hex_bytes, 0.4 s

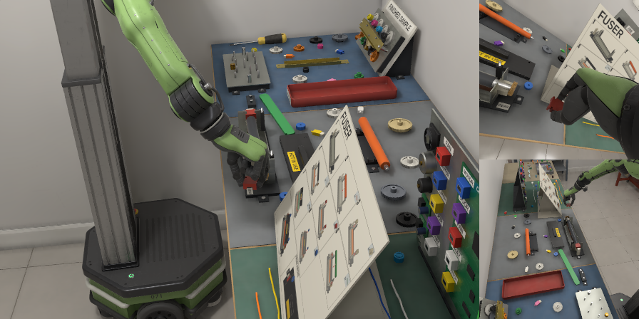R -20 738 1087, 0 100 -1, 99 0 -17, 13, tips 15 28 124, 15 65 126, 7 45 63, -10 43 56. Base. Camera 843, -3 53 85, 100 6 0

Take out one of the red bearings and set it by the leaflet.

7FA7F89FB800800800FFF800800800800800800800800800800800800800800800
